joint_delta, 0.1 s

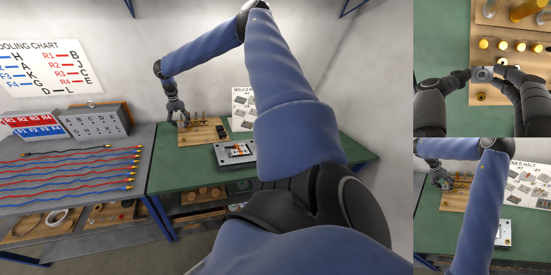R joints -56 138 38 94 -67 21 -104, 793 -465 76, -5 -9 -99, -53 -84 10, 37, tips 0 -30 176, 15 29 178, -15 29 178. Torso joints 664. Base. Head -44 40. Camera 118 -65 608, 55 -52 -65, -69 -72 0

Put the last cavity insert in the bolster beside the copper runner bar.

R497499505498494499497485t500528489i500477492m500477493 B500500500 E500500
